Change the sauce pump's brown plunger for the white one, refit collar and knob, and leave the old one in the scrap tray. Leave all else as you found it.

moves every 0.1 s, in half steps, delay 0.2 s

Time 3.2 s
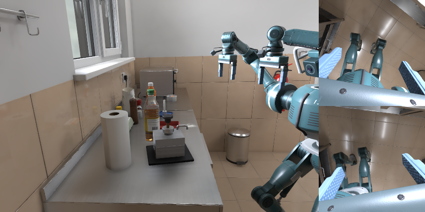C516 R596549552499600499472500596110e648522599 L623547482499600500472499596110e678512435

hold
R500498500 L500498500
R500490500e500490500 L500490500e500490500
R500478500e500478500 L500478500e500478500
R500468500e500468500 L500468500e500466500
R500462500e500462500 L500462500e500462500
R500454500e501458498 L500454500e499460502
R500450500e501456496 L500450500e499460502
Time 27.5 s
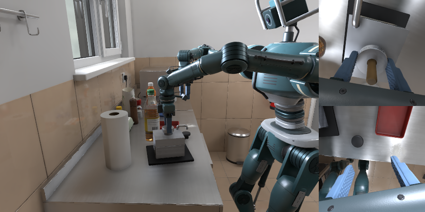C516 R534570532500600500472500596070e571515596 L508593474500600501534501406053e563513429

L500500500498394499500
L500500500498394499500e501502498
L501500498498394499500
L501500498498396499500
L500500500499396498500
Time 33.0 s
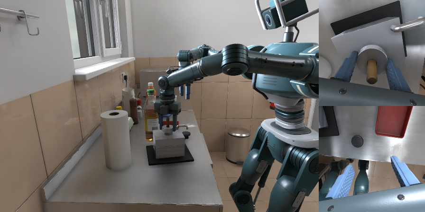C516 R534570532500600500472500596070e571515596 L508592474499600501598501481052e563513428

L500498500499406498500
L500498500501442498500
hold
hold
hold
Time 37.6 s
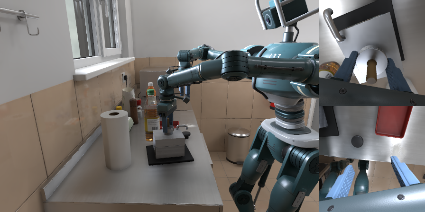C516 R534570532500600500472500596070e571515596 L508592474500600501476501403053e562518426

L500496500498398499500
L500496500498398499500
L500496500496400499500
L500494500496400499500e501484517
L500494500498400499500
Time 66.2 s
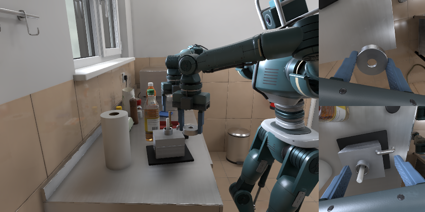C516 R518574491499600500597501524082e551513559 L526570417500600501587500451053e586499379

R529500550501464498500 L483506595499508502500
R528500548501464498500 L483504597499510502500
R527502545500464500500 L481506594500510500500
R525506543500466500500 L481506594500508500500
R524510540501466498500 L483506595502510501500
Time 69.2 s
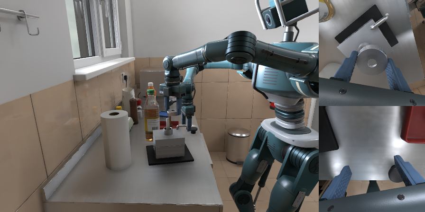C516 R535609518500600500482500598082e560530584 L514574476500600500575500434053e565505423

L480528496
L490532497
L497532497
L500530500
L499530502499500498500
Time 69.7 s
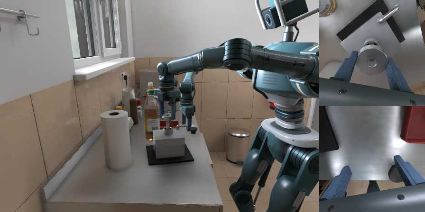C516 R535609518500600500482500598082e560530584 L508580474500600500575500434053e563511426

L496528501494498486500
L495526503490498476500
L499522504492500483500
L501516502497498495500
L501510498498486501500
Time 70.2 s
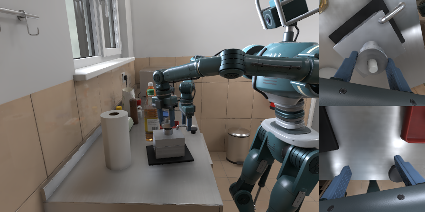C516 R535609518500600500482500598082e560530584 L508588475512599495575488435053e562521437

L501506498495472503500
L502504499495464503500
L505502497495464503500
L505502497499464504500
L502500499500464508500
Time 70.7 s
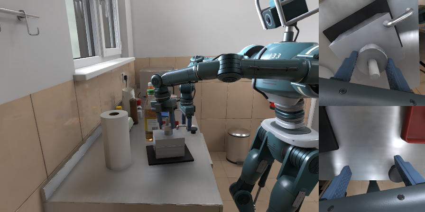C516 R535609518500600500482500598082e560530584 L508590474512599494587487453053e562521436

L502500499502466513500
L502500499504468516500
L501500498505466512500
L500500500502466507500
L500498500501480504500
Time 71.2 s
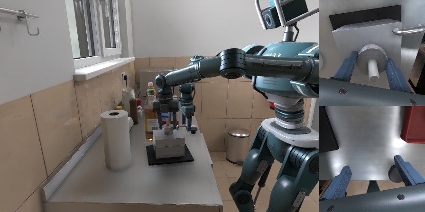C516 R535609518500600500482500598082e560530584 L508591474503600499599497484053e562516428

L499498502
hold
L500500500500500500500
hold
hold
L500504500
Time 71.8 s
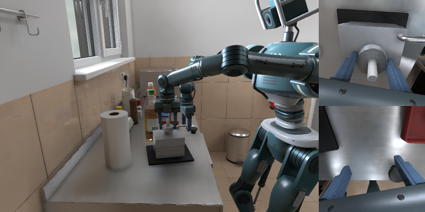C516 R535609518500600500482500598082e560530584 L508591474500600500600500496053e562515427

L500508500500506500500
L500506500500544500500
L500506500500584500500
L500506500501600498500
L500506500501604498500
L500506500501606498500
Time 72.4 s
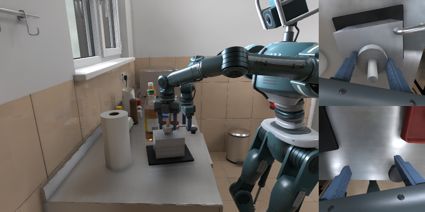C516 R535609518500600500482500598082e560530584 L508591474500600500590500456053e562517426

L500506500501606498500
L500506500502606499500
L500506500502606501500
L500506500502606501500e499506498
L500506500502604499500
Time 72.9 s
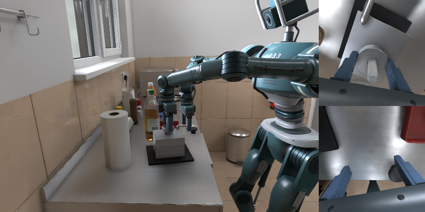C516 R535609518500600500482500598082e560530584 L508592474500600500513500401053e562520425

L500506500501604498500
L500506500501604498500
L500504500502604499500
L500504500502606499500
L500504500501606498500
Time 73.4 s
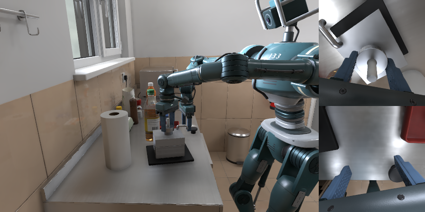C516 R535609518500600500482500598082e560530584 L508592474500600499424499435053e562522425

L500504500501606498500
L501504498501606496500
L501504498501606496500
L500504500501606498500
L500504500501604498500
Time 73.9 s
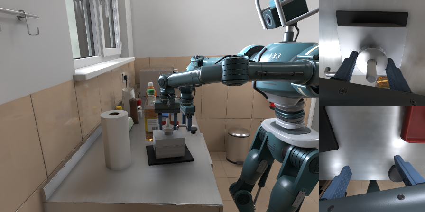C516 R535609518500600500482500598082e560530584 L508592474499600500404499528053e562524423

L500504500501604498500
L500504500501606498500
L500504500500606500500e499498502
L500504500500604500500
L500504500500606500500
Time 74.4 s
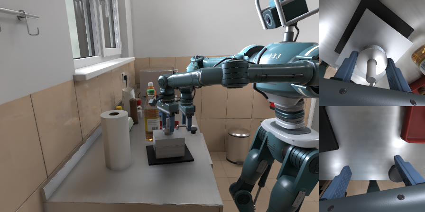C516 R535609518500600500482500598082e560530584 L509592474500600500470500595053e562525423

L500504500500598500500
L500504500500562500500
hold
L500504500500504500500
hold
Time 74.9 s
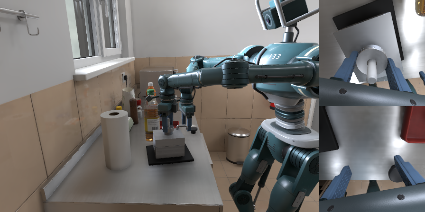C516 R535609518500600500482500598082e560530584 L509592474499600500544500590053e562525423

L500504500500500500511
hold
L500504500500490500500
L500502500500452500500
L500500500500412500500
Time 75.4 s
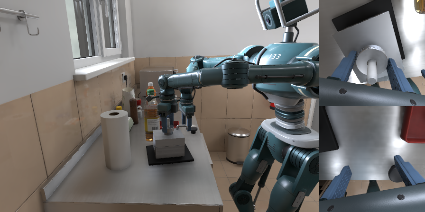C516 R535609518500600500482500598082e560530584 L508592474499600500544500590064e562526423

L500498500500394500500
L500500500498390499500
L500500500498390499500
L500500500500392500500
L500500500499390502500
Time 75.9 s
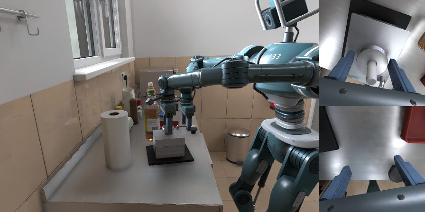C516 R535609518500600500482500598082e560530584 L508592474500600500470500595064e562525423

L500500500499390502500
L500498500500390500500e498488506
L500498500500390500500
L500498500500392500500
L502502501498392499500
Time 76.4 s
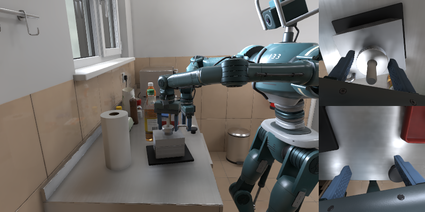C516 R535609518500600500482500598082e560530584 L508592474500600500401500511064e562523424

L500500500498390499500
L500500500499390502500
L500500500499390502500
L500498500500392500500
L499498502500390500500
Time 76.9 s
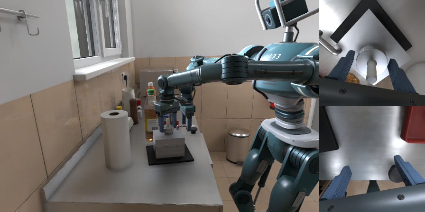C516 R535609518500600500482500598082e560530584 L509592474500600500440500420064e562521424

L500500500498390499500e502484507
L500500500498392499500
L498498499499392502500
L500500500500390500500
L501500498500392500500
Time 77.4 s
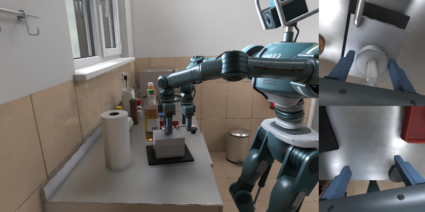C516 R535609518500600500482500598082e560530584 L508592474500600500529500404064e562519426

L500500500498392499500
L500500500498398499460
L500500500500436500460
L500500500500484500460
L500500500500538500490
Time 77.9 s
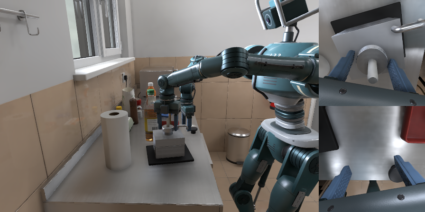C516 R535609518500600500482500598082e560530584 L508592474500600500598500480055e562516427

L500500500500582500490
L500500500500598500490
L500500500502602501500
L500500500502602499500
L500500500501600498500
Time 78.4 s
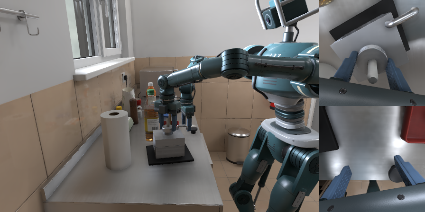C516 R535609518500600500482500598082e560530584 L508592474500600500572500431053e562518426

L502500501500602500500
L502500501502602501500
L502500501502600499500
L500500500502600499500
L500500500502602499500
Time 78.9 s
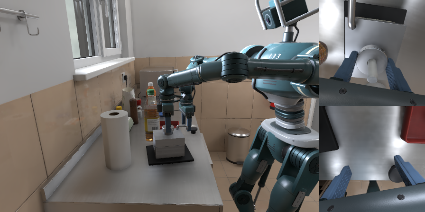C516 R534609518500600500482500598082e560530584 L508592474500600500485500401053e562521425

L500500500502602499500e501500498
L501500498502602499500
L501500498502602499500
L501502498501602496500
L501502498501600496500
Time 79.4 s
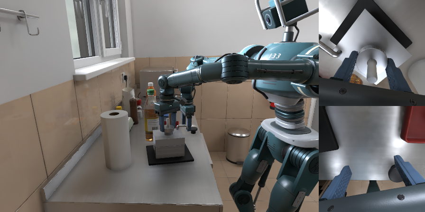C516 R535609518500600500482500598082e560530584 L508592474499600499410499457053e562522424

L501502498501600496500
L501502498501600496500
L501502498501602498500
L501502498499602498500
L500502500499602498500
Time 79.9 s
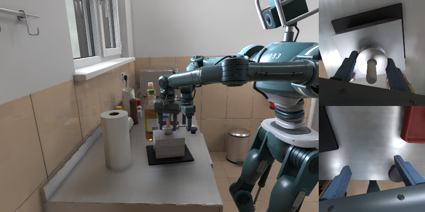C516 R535609518500600500482500598082e560530584 L508592474499600500413499549053e562524423

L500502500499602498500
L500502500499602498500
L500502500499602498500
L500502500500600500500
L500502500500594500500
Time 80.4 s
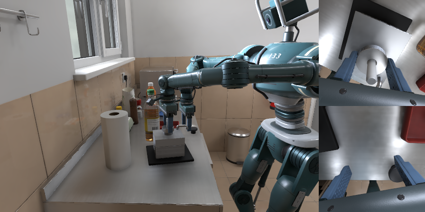C516 R535609518500600500482500598082e560530584 L509592474499600500491500600053e562526423

L500502500500560500500
hold
hold
hold
L500502500500498500511
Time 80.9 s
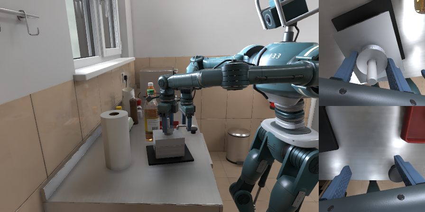C516 R535609518500600500482500598082e560530584 L509592474499600500545500589053e562526422

L500502500500490500500
L500500500500452500500
Re500500500 L500498500498412499500e500490506
L500498500498394499500
L498500501499392502500
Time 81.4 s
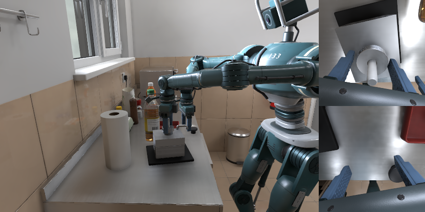C516 R535609518500600500482500598082e560530584 L509593474500600500511500599064e562526423

L500500500499390502500
L500500500500390500500
L500500500500392500500
L500500500500390500500
L500500500500392500500
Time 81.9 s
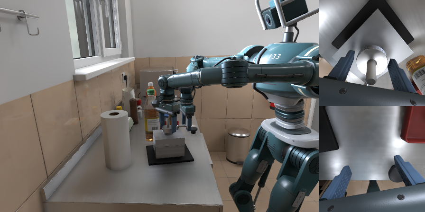C516 R535609518500600500482500598082e560530584 L508593474500600500420500560064e562525424

L500500500498392499500e503488503
L500500500498390499500
L500498500499390502500
L500500500499390502500
L500500500500392500500
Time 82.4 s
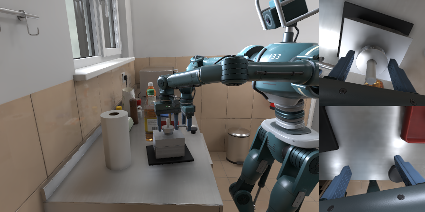C516 R535609518500600500482500598082e560530584 L508593474500600500405500470064e562523424

L500500500500390500500
L500500500498390499500
L500500500498392499500
L500500500500390500500e501484504
L500500500499388502500
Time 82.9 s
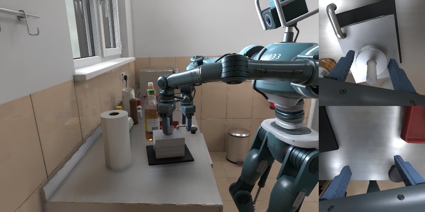C516 R535609518500600500482500598082e560530584 L508592474501600500487500401064e562521425

L500498500498390501500
L500500500498392499500
L500500500500390500500
L500500500500390500500
L500498500500400500460
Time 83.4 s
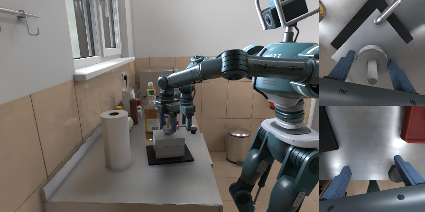C516 R535609518500600500482500598082e560530584 L508592474500600500580500440064e562517426

L500500500500438500460
L500500500500482500460
L500500500500538500460
L500500500500582500490
L500500500500600500490
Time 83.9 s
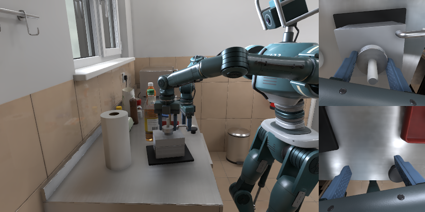C516 R535609518500600500482500598082e560530584 L508592474500600501596500472053e562517426

L500500500500602500490
L500500500500602500500
L500500500501602498500
L500500500501602498500
L502500501501600498500
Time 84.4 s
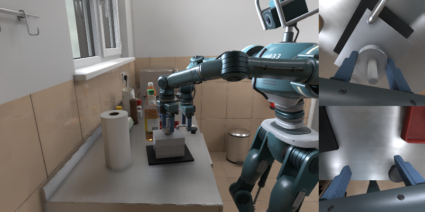C516 R535609518500600500482500598082e560530584 L508592474500600500532500405053e562520425

L502500501502600501500
L500500500502602499500
L500500500501602498500
L500500500502602499500
L500500500502602499500e501498498
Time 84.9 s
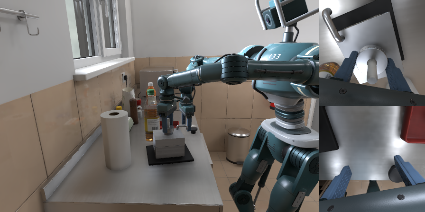C516 R535609518500600500482500598082e560530584 L508593474500600499441499420053e562522425

L501500498502602499500
L501502498502602499500
L501502498501600498500
L500502500501602498500
L500502500501600496500
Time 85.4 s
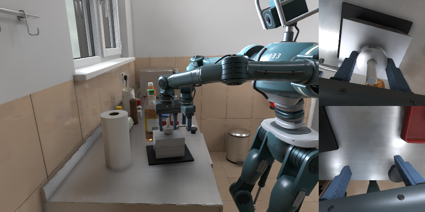C516 R535609518500600500482500598082e560530584 L508593474499600499400499504053e562523424

L501502498501602496500
L501502498501602498500
L501502498499600498500
L500502500499600498500
L500502500499602498500
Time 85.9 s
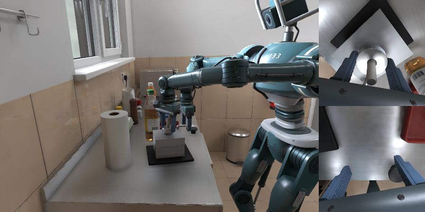C516 R535609518500600500482500598082e560530584 L508593474499600500446499584053e562525423

L500502500498602499500
L500502500500602500500
L500502500500594500500
L500502500500558500500
L500502500500520500500
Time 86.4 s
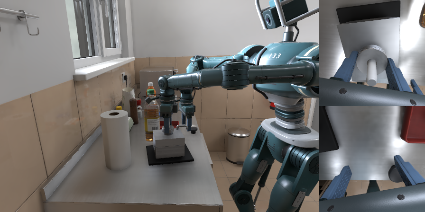C516 R535609518500600500482500598082e560530584 L508593474499600500537500593053e562526422

hold
hold
R513502518 L500502500500500500511
R529504537 L500502500500492500500
R542506556 L499500502498456499500
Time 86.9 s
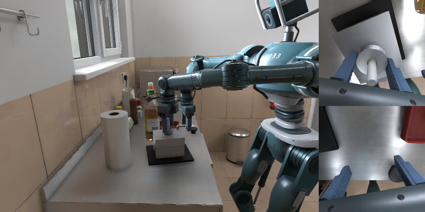C516 R536610520500600501482500598082e561530585 L508593474499600500545500589058e562527422

R550508564498500499488 L499498502498418499500
R541518553 L500498500500402500500
R526528532500500500500 L501500498499402502500e500488500
R513538514 L499500498499402502500
R505544505 L500498500500400500500
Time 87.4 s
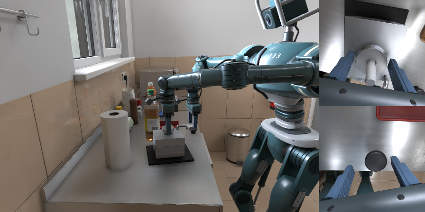C516 R546613533500600499482501598070e571530597 L509593474500600500485500599064e562526423

R500542500 L500500500500400500500
R498536499 L500500500500400500500
R500520500 L500500500500400500500
R500506500 L500500500498402499500
L500500500498400499500
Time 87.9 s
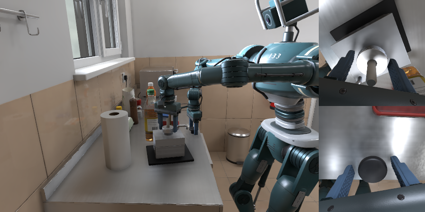C516 R547624534500600500482500598070e571535597 L508593474500600500407500537064e562524424

L499500502499400502500
L499500502499400502500
L500498500500402500500e501486502
L500500500500400500500
L502500501500400500500
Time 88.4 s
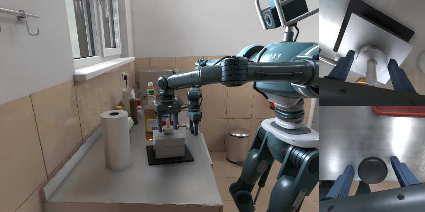C516 R547624534500600500482500598070e571535597 L508593474500600500416500446064e562522424

L502500501500400500500
L500498500498400499500
L500500500498402499500
L500500500498400499500
L500500500500400500500
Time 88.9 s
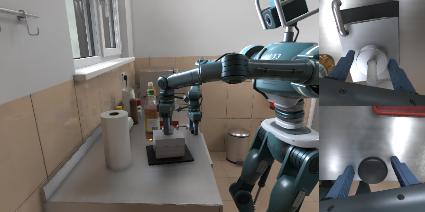C516 R547624534500600500482500598070e571535597 L509593474501600500495500400064e562521425

L500500500499408502460
L501500498499442502460
L500500500500486500460
L499500498501540498460
L499500498500586500490
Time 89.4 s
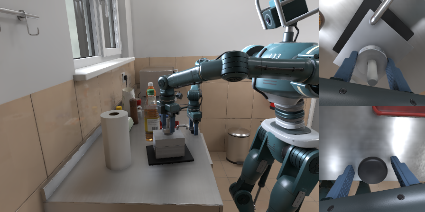C516 R547624534500600500482500598070e571535597 L509593475500600501555501416053e562519425

L498500499500604500490
L498500499500608500490
L498500499500608500500
L498500499500608500500
L498500499502608501500
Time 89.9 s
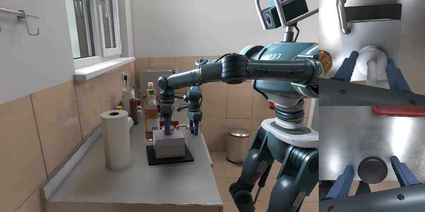C516 R547623534500600500482500598070e571535597 L509593474500600500465500406052e562522425

L500502500502606499500e501502498
L499502502501606498500
L499502502501608498500
L499502502502608499500
L499502502501606498500
